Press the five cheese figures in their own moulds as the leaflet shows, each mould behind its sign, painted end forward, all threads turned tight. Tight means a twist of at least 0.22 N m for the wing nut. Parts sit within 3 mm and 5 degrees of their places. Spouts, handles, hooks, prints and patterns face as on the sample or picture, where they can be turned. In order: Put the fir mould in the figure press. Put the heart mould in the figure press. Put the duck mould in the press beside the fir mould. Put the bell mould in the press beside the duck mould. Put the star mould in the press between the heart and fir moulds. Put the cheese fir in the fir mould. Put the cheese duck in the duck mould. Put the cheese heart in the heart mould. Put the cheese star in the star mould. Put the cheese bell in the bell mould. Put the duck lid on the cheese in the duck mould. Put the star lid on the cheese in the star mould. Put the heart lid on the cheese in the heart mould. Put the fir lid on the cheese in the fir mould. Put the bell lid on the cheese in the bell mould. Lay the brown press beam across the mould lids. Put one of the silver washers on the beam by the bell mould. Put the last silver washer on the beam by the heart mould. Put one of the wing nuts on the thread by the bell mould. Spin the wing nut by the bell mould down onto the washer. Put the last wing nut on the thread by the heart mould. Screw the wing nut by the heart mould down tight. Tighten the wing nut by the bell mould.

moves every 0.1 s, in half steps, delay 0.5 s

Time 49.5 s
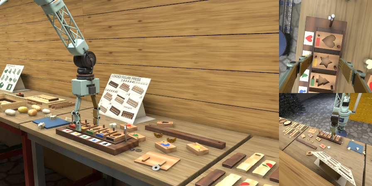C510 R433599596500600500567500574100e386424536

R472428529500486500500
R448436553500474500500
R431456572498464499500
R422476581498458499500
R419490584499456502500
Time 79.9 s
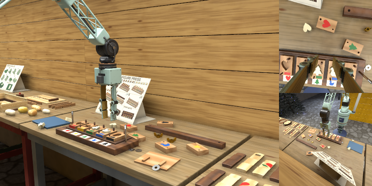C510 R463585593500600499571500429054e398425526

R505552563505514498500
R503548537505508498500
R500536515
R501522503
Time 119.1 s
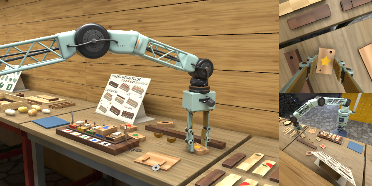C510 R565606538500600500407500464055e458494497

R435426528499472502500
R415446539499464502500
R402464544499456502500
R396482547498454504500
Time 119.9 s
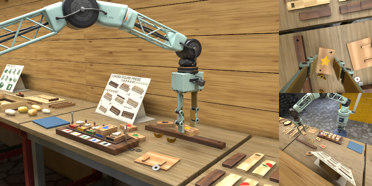C510 R551585544501600501416502445055e447465499

R393500549499454506500
R396498548500454504500
R394498547500452504500
R393498549498452504500
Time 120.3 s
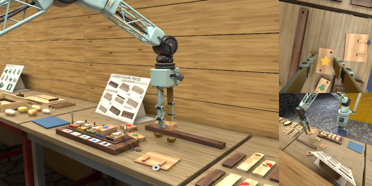C510 R528582554502600500441502419055e433446504

R395500549498454504500
R394500547498454504500
R394498547500452504500
R393498549500452504500
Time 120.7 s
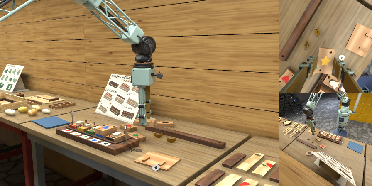C510 R505582564502600500473501404055e420434510

R395498549500454504500
R396498548501454503500
R396500548501454503500
R402502544498456504500
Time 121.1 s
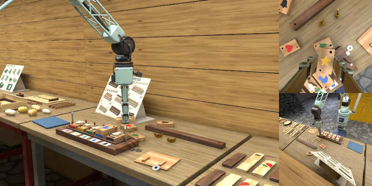C510 R482582575502600500509500400055e407425517

R412506540498460504500
R431508533500468504500
R445508526501476503500
R465512519501484503500
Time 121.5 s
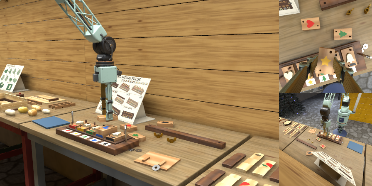C510 R458582585502600500544499410055e394419523

R480512511501492503500
R494510504
hold
hold
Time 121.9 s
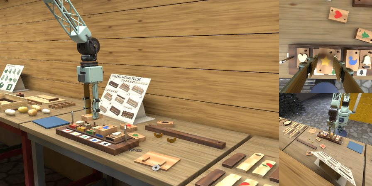C510 R439583593501600499569499427055e384416529

hold
R498508499
R498518499
R500520500
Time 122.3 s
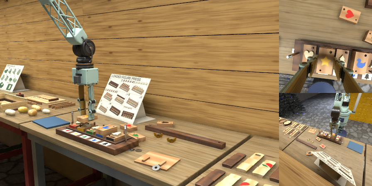C510 R433585596500600500574500433055e382417531

R500516500
R500516500
R500520500
R500518500
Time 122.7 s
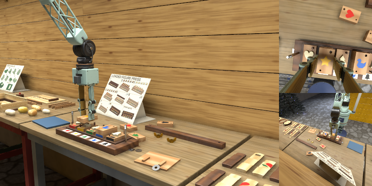C510 R433586596500600500574500433055e382417531

R500514500
R500508500
hold
hold
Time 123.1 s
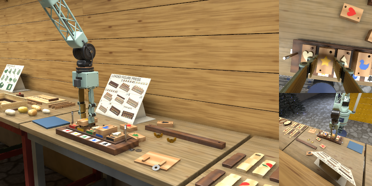C510 R433590596500600500574500433055e383419533

R502502501500498500514
hold
R500502500500500500500
hold
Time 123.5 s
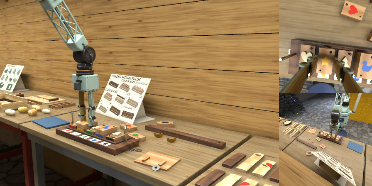C510 R433593596500600500574500433055e384421534

hold
hold
R500492500
R500480500
R504472502
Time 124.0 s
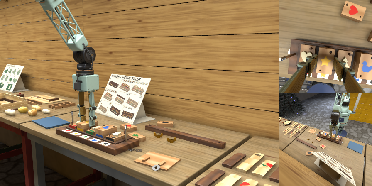C510 R433594596500600500574500433068e384421534

R509470504
R526474511500502500500
R551482523500506500500
R578492537499508502500
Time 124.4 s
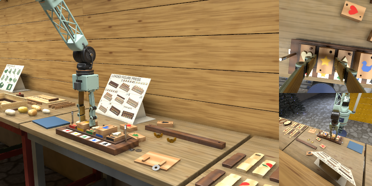C510 R433593596500600500574500433069e384421534

R598496546499510502500
R607498550500512500500
R611500552502512496500
R610504553502510496500
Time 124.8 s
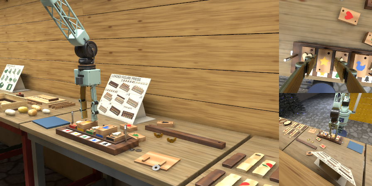C510 R437586598501600500574500432069e384419532

R606506552503510497500
R596510545503510497500
R578514537504508495500
R554514526502506495500
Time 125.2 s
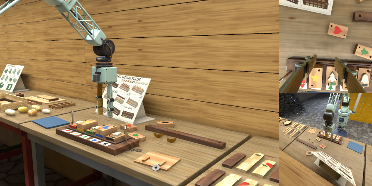C510 R458585607499600499568500427069e394430536

R533516515
R516514507
R505508502
hold
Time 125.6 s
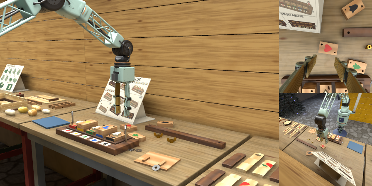C510 R480586617498600499562500422069e407448541

hold
hold
R499504502501500498537
R499510502
